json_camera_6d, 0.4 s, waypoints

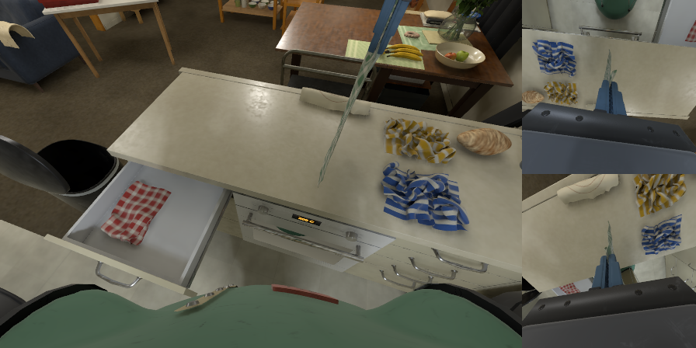R 326 -448 512, 1 56 83, 91 34 -24, 3. L 197 -218 355, 0 57 82, -90 -36 25, 3. Base. Head 0 55. Camera 1580, 0 -57 -82
{"right": {"position": [0.326, -0.448, 0.512], "rotation": [0.421, -0.751, 0.509, 0.907, 0.344, -0.244], "gripper": 0.003}, "left": {"position": [0.197, -0.218, 0.355], "rotation": [-0.434, 0.741, -0.512, -0.901, -0.357, 0.247], "gripper": 0.003}, "base": [0.000, 0.000, 0.000], "head": [-0.002, 0.959]}

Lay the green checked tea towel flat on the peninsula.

{"right": {"position": [0.334, -0.449, 0.519], "rotation": [0.297, -0.788, 0.540, 0.955, 0.243, -0.170], "gripper": 0.002}, "left": {"position": [0.238, -0.200, 0.349], "rotation": [-0.308, 0.783, -0.540, -0.951, -0.252, 0.178], "gripper": 0.003}, "base": [0.000, 0.000, 0.000], "head": [-0.002, 0.959]}
